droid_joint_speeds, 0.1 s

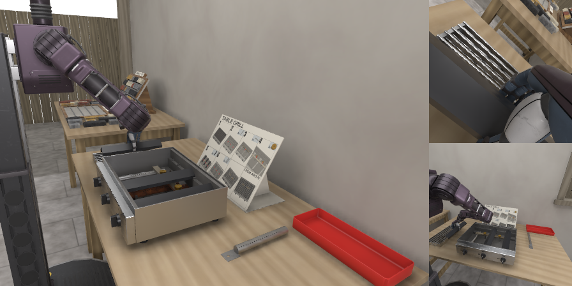R joints 43 26 -82 100 60 -48 -22, 351 66 84, -1 0 -100, 1 100 0, 53, tips 13 7 105, 18 72 105, 3 73 105, -11 73 102, -23 70 92. Torso joints 815. Base. Camera 3 -1243 537, 49 81 -31, 86 -51 3

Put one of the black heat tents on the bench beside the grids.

[-0.21, -0.21, -0.11, -0.71, 0.18, 0.43, -0.54, 0.53, 0.000, 0.000, 0.000, 0.000, 0.000, 0.000, 0.000, 0.000, 0.000, 0.000, 0.000, 0.000, 0.000, 0.000, 0.000, 0.000, 0.000, 0.000, 0.00]
